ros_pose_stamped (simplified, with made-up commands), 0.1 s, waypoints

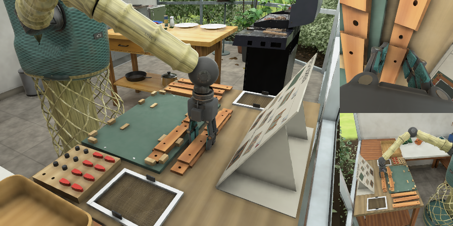R 895 -306 20, -1 0 -100, 100 -3 -1, 47. Base. Camera 1162 -937 493, -46 75 -48, 87 49 -5
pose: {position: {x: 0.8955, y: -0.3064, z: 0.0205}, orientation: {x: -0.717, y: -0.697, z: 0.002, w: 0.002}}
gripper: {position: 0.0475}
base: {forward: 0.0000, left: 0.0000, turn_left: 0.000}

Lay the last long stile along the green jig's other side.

pose: {position: {x: 0.8955, y: -0.3064, z: 0.0405}, orientation: {x: -0.721, y: -0.693, z: 0.002, w: 0.001}}
gripper: {position: 0.0297}
